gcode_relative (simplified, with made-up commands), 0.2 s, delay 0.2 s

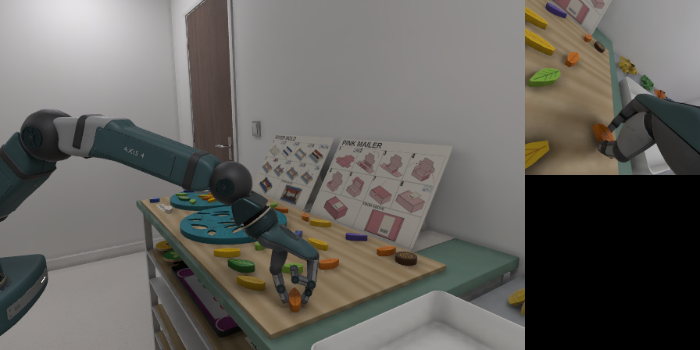R 717 -267 36, -4 -10 -99, 97 -25 -1, 10, tips 15 28 124, 15 62 126, 7 44 66. Base. Camera 548 -818 362, 20 96 -17, 98 -21 -3

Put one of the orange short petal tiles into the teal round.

G91 G1 X-2.0 Y24.1 Z8.4 A-0.2 B0.2 C2.1 S0.0
